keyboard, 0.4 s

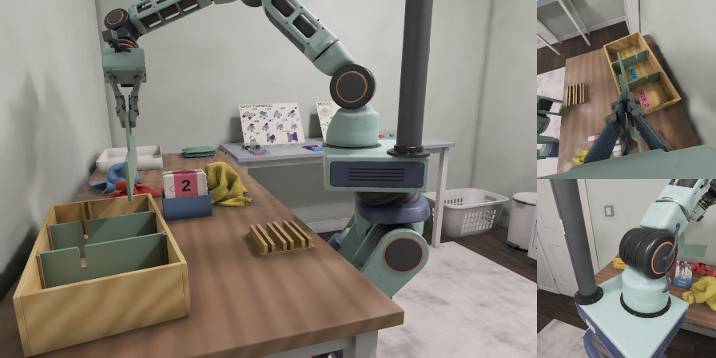R -317 59 841, 19 77 -61, -96 0 -29, 5. Base. Camera 328, 0 24 97, 100 2 0

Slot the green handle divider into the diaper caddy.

> a8 r2 s84 k2 q3 x5
